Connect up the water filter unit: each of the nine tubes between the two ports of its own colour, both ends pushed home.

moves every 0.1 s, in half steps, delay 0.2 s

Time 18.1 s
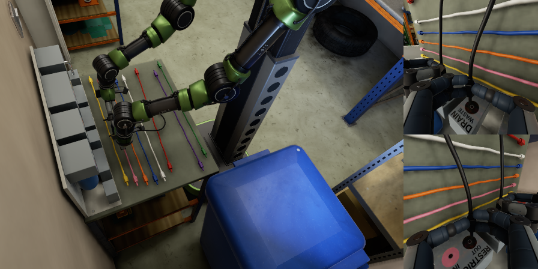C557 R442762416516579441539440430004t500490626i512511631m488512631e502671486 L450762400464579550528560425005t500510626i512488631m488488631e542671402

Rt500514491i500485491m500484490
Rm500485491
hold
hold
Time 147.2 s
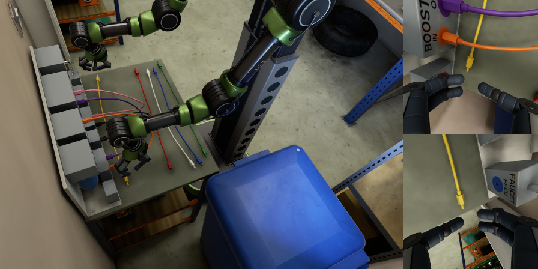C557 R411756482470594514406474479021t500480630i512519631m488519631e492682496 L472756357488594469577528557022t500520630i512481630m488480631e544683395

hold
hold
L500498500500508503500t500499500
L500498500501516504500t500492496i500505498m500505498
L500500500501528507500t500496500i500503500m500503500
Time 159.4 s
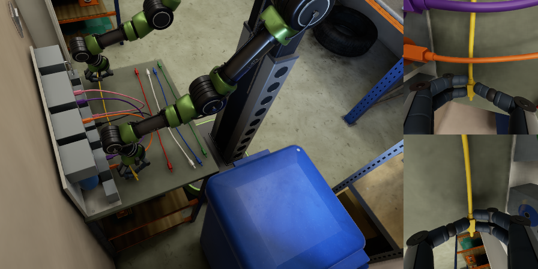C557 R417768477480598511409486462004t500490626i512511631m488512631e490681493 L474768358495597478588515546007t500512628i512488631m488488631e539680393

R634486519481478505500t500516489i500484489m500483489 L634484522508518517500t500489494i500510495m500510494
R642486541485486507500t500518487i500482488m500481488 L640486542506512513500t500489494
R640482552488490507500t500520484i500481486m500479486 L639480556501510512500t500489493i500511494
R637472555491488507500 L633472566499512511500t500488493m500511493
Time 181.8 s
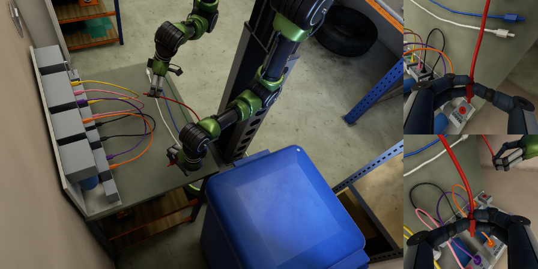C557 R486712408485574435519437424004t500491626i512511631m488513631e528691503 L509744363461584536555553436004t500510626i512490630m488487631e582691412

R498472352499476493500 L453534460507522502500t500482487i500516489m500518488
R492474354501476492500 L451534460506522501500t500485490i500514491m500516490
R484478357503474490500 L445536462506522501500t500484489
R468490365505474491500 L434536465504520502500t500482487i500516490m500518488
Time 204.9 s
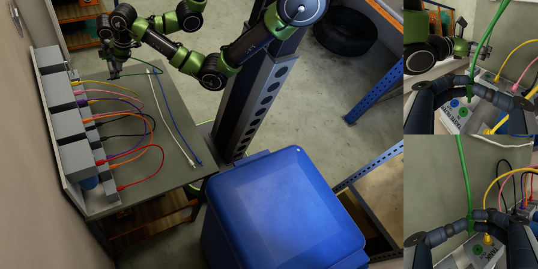C557 R435756466521580444533440427004t500488625i512510630m488510631e512687504 L436708454458580544536559427004t500510626i512490630m488488631e534676422

R447530440493492513500 L402530470504516482500
R460522450494496512500 L425528470502512483500
R475514469 L456518479
L482508486
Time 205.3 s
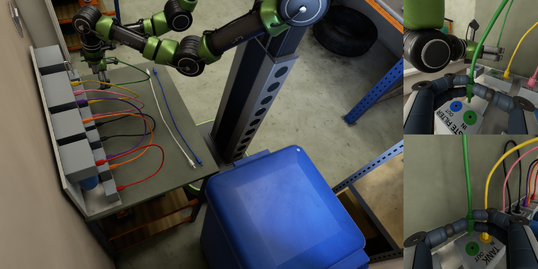C557 R425762456519579442541440431004t500488625i512510630m488510631e502684500 L419713451472582549535556425004t500510626i512490630m488488631e514662422

R498500494500500503500 L498502494
Lt500482487i500516490m500519488
Lt500485490i500514492m500516490
R502498499 Lt500486491i500513492
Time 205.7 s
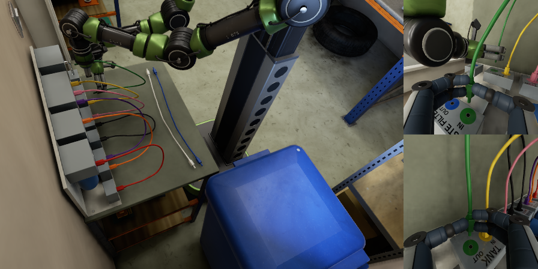C557 R424763454518579441542440432004t500488625i512510630m488510631e501684499 L416714449474583549535555425004t500510626i512490630m488488631e510658421

hold
hold
hold
hold
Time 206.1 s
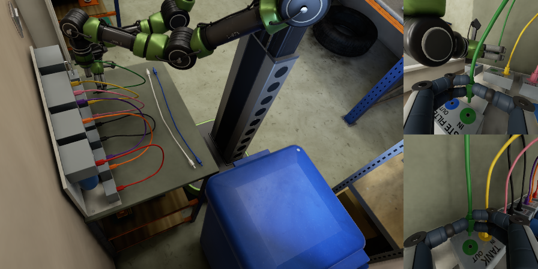C557 R424763454518579441542440432004t500488625i512510630m488510631e501684499 L416714449474583549535555425004t500510626i512490630m488488632e510658421

hold
hold
R504496499 L506496498
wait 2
R504498499
hold
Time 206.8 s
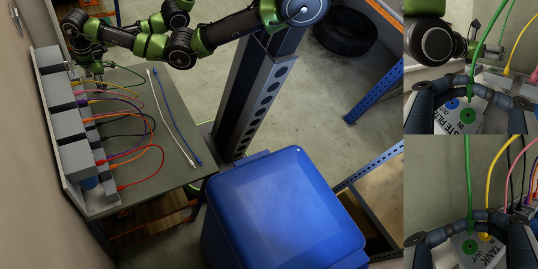C557 R424763454518579441542440432004t500488625i512510630m488510631e501684500 L416714449474583549535555425004t500510626i512490630m488488632e511658421

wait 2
R491498495 L492496493
R476496489500500503500 L482494486
R464496483 L471492479503500500500
R461496483 L467492478
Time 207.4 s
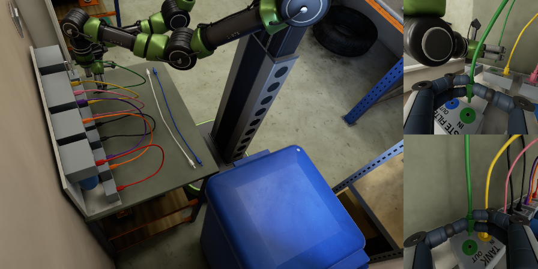C557 R423763453518579441542440432004t500488625i512510630m488510631e500683499 L416714449474583549535555424004t500510626i512490630m488488632e509657421

R469500484 L471498482
R478500485 L477500487
R484500487 L484500492
R488498491 L489498493
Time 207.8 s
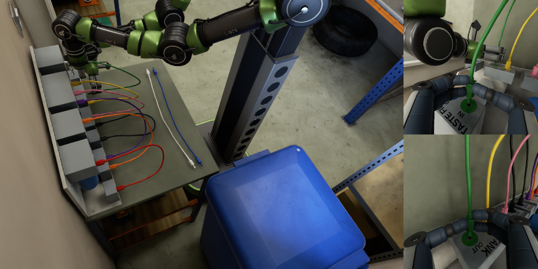C557 R417763451517579441543440432004t500488625i512510630m488510631e494681497 L410713446474583550535556425004t500510626i512490630m488488632e504651420

L493496495
hold
R498498497 Lt500484489i500514491m500517489
Lt500482487i500516490m500519488
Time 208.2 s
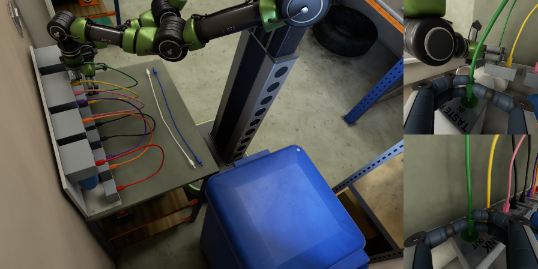C557 R415763449517579441543440432004t500488625i512510630m488510631e491679496 L408714445474583550535556425004t500510626i512490630m488488632e502648420

Lt500481485i500518488m500521486
Lt500480483i500519487m500521485
R499496498498500501500
Lt500480484
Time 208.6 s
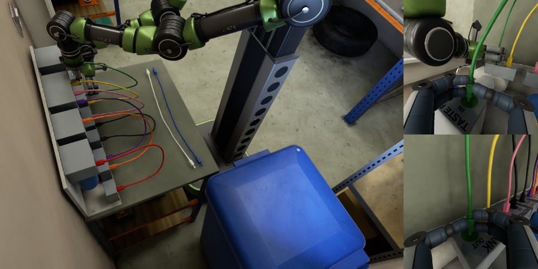C557 R415763449517579441543440432004t500488625i512510630m488510631e491679496 L408714445474583550535556425004t500510626i512490630m488488632e502647420

hold
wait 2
R495496497 L496496495
R489496493 L491496492
R485496491 L487496490
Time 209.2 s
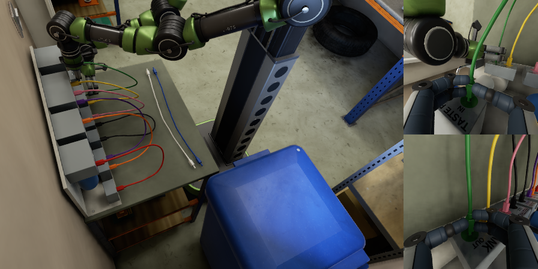C557 R415763449517579441543440432004t500488625i512510630m488510631e491679496 L408714445475583550535556425004t500510626i512490630m488488632e502647420

R481494489 L484494487
R479494489 L483494488
R481494489 L484494487
R479492489 L480492485
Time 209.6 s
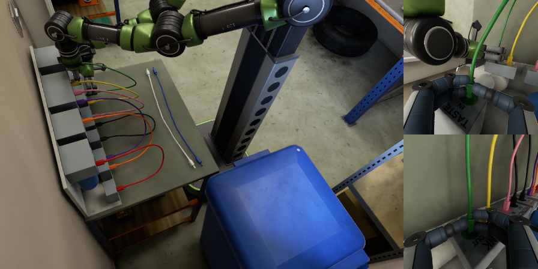C557 R414763449517579441543440432004t500488625i512510630m488510631e489678495 L407714444475583550535556425004t500510626i512490630m488488632e499643419

R474492487 L476492483
R474492487
R474492487500502503500
hold
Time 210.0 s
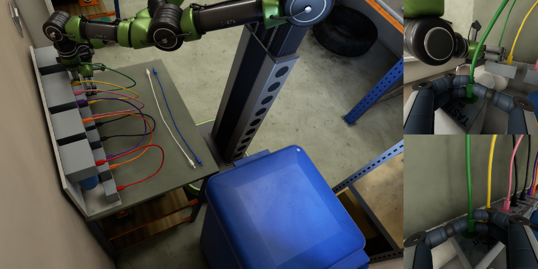C557 R413763448518579441543440432004t500488625i512510630m488510631e487677494 L406714444475583550535556425004t500510626i512490630m488488632e496637419

hold
hold
hold
R488492494 L493494491
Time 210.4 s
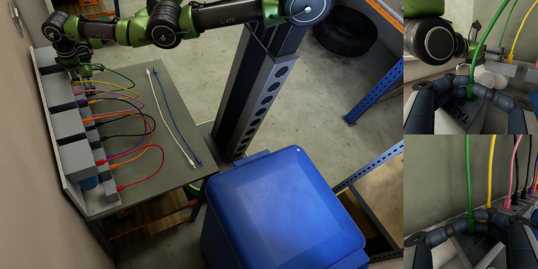C557 R413763448517579441542440432004t500488625i512510630m488510631e486677494 L405714443475583550535556425004t500510626i512490630m488488632e496637419

R495494497 L498494494
R499494498 L502496499
R504496502 L506496501
hold
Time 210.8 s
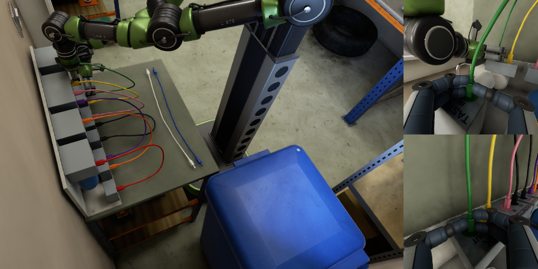C557 R413763448516579441543440432004t500488625i512510630m488510631e487677494 L405714443475583550535556425004t500510626i512490630m488488632e497640419

hold
hold
R504496499
hold
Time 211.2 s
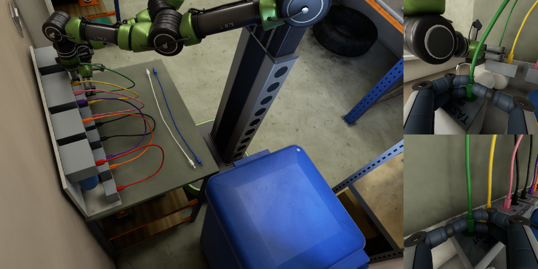C557 R413763448516579441543440432004t500488625i512510630m488510631e489678495 L405714443474583550535556425004t500510626i512490630m488488632e499643419

hold
Rt500519486i500481487m500480486 L507496499i500518487
Rt500514491i500486491m500486490 Lt500485489i500513491m500516489
Rt500504499i500498497m500497496 Lt500497498i500502497m500505495
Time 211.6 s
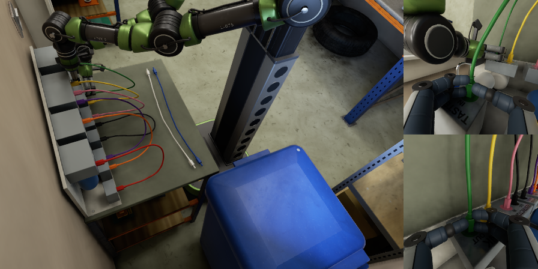C557 R413763448516579441543440432004t500488625i512510630m488510631e489678495 L405714444474583550535556425004t500510626i512490630m488488632e499643419

Rt500495504i500506500m500506499 Lt500506503i500494500m500497499
Rt500494504i500507500m500507499 Lt500508504i500493501m500495499
Rt500494504i500507500m500507500 Lt500509504i500492501
Rt500495503i500503501m500503501 Li500496501
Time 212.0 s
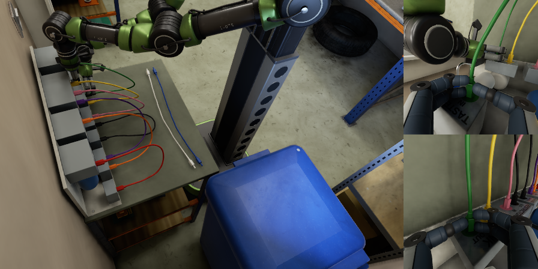C557 R413763448516579441543440432011t500485628i512514630m488514630e489678495 L406713444474583550535556425011t500514628i512487630m488486631e500644419

Ri500501500 Lt500502500i500499500m500499500
Rt500499500 Lt500499500
Rt500501499 Lt500498499
Rt500502499
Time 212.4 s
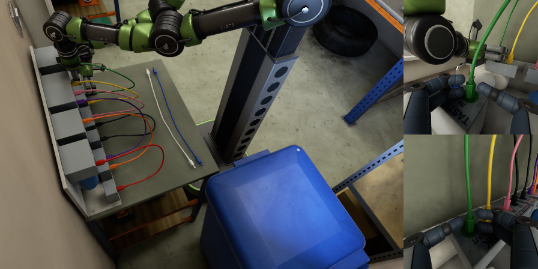C557 R413763448516579441543440432019t500480631i512517631m488517631e489678495 L406714444474583550535556425019t500519630i512483631m488483631e499644419

L504496499
R504496502 L506494498
R502488509 L512484493
R505478519 L524472489
R516470530 L546464484501496504500
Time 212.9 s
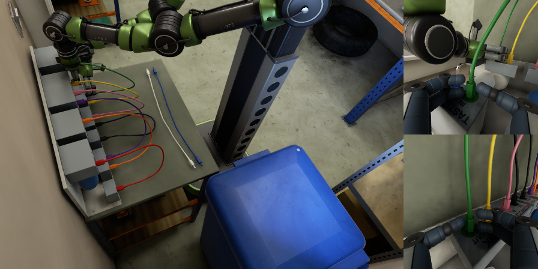C557 R413763449516579441543440432017t500482630i512517630m488517631e489678495 L406713444474583550535556425018t500518629i512483631m488483631e500644419

R528464539500504500500 L568460482501492507500
R539466543503510500500 L591460479501486512500
R546472543504520499500 L610462475504478518500
R551478542507530499500 L625466468506470523500
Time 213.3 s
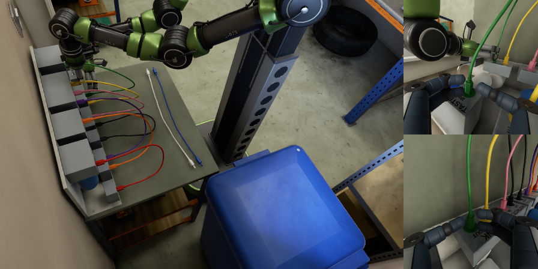C557 R416758454515579441541441431017t500482630i512517630m488517631e496682499 L414707441470582549536557426017t500518629i512483631m488483631e511659417

R552482540509536498500 L636466462508464527500
R553482542509540498500 L640468458507462528500
R553484542508542497500 L642470454508462527500
R555484541508542497500 L643476451506460523500
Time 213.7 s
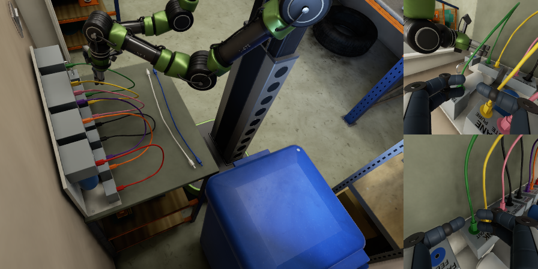C557 R423755461505582442528443422017t500482630i512517630m488517631e508686503 L433702436451575544540565435017t500518629i512483631m488483631e535678414

R555484541510542497500 L640484446505460519500
R555484541510542497500 L638496442503460513500
R555484541510542497500 L633506436503462508500
R555486541509542498500 L628516430501462502500
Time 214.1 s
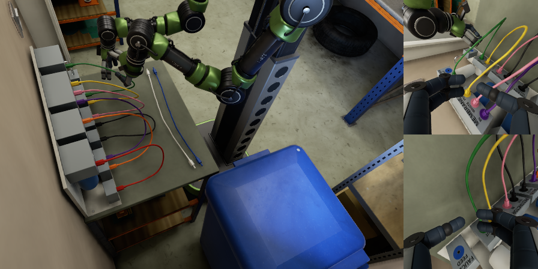C557 R431752468493584447508447415017t500482630i512517630m488517631e520688506 L455699427434567533545571446017t500518629i512483631m488483631e561687412

R553486542509540498500 L621526425502462496500
R553486542509540498500 L619532424501464492500
R553486542509542495500 L617536423500464490500
R553486542509542495500 L616538421499464486500
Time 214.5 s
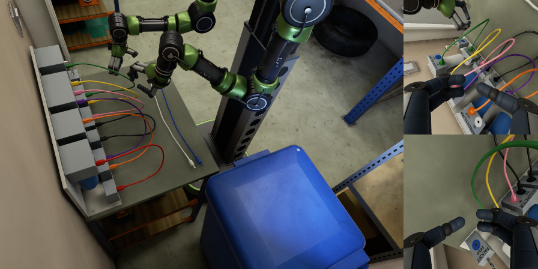C557 R439750475482587454488451413017t500482630i512517630m488517631e530689509 L475702416429567520555571457017t500518629i512483631m488483631e583689410

R552488540509542498500 L616538421499464486500
R551492539509542498500 L615538423498464484500
R548496536509542498500 L615536423498464484500
R546500535510542497500 L615538423499462483500
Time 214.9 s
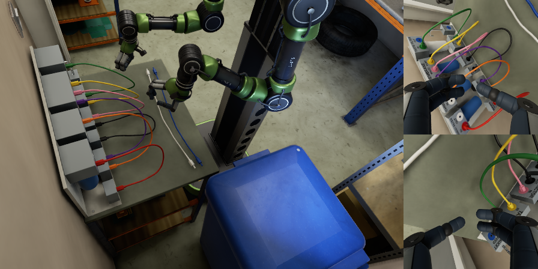C557 R447749481474589463467456417017t500482630i512517630m488517631e539688511 L493709403431572506568567469017t500518629i512483631m488483631e600687412

R544504534510542497500 L615538423499462483500
R540508532510542497500 L611542425498460481500
R539510530509542498500 L604550428500460480500
R536512530508542497500 L593560434501458479500
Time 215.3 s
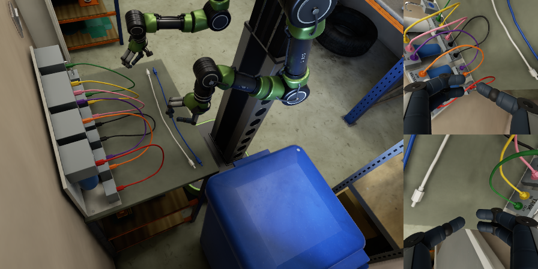C557 R454749487468591475448461424017t500482630i512517630m488517631e545687514 L511715390438578492578560484017t500518629i512483631m488483631e612683419

R536514530508540497500 L579568443503456478500
R536516530508540497500 L565576454503454478500
R535516528510542497500 L550584463503454478500
R535516528510542497500 L535590473503454478500
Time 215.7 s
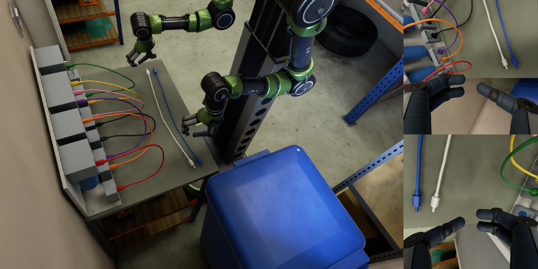C557 R460751492465593487431465437017t500482630i512517630m488517631e549687515 L525725380451585480586550505017t500518629i512483631m488483631e614681426

R535516528510542497500 L521596481504454479500
R535516528509540498500 L510600490505454481500
R534516527509540498500 L505602493505454481500
R531514524508536497500 L502594496505458483500
